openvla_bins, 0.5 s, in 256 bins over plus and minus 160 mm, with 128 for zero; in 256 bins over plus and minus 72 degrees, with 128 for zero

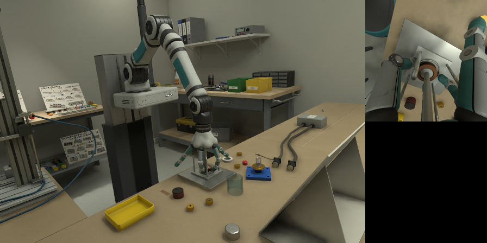R 93 179 955, 9 97 25, 27 21 -94, 58, tips 0 -37 147, 110 -36 132, 22 30 147, -22 30 147, -111 -36 131. Camera 465, -8 -97 -25

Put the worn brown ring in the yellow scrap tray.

128 128 128 128 128 128 48 128 134 128 127 128 128 125 123 128 132 122 127 128 128 128
